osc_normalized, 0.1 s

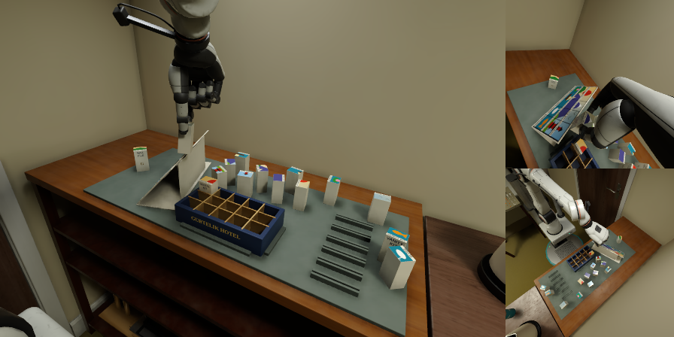R 566 156 223, -11 3 -99, 87 49 -8, 18, tips 22 39 176, 22 94 178, 9 64 89, -14 60 80, -31 59 72. Base. Camera 80 -277 436, 79 40 -46, 47 -88 5

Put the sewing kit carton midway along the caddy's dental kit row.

[0.003, -0.083, -0.001, -0.002, 0.009, 0.165, 0.96, 0.000, 0.000, 0.000, 0.000, 0.000, 0.000, 0.000, 0.000, 0.000, 0.000, 0.000, 0.000, 0.000, 0.000, 0.000, 0.000, 0.000, 0.000]
